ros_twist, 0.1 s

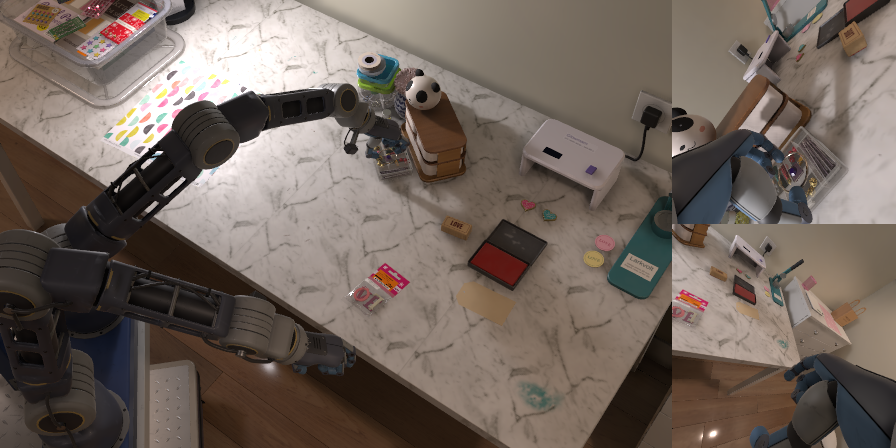R 660 -185 214, 0 0 -100, 100 0 0, 43, tips 13 1 99, 13 77 100, 5 37 63, -9 34 56. L 863 413 31, 0 0 -100, -100 -7 0, 23, tips 14 -14 91, 14 -63 91, 5 -37 57, -8 -34 52. Camera 661 -829 1465, 3 60 -80, 99 -13 -6

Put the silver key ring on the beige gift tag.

right_twist: {linear: {x: 0.000, y: 0.000, z: 0.000}, angular: {x: 0.00, y: 0.00, z: 0.00}}
right_gripper: {position: 0.043}
right_thumb: {thumb_x: 0.000, thumb_y: 0.000, thumb_z: 0.000}
right_index: {index_x: 0.000, index_y: 0.000, index_z: 0.000}
right_middle: {middle_x: 0.000, middle_y: 0.000, middle_z: 0.000}
right_ring: {ring_x: 0.000, ring_y: 0.000, ring_z: 0.000}
left_twist: {linear: {x: 0.000, y: -0.007, z: 0.032}, angular: {x: 0.00, y: 0.00, z: 0.00}}
left_gripper: {position: 0.008}
left_thumb: {thumb_x: 0.000, thumb_y: 0.000, thumb_z: 0.000}
left_index: {index_x: 0.000, index_y: 0.000, index_z: 0.000}
left_middle: {middle_x: 0.000, middle_y: 0.000, middle_z: 0.000}
left_ring: {ring_x: 0.000, ring_y: 0.000, ring_z: 0.000}
